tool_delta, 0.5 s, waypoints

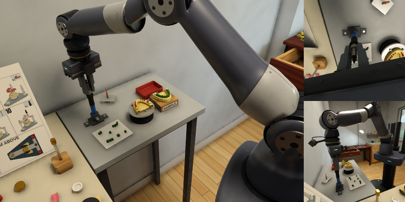R -236 456 679, 0 100 0, 67 0 74, 15. Base. Camera 599, -3 60 80, 100 5 0

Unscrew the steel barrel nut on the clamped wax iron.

R500500498500500551515 B500500500
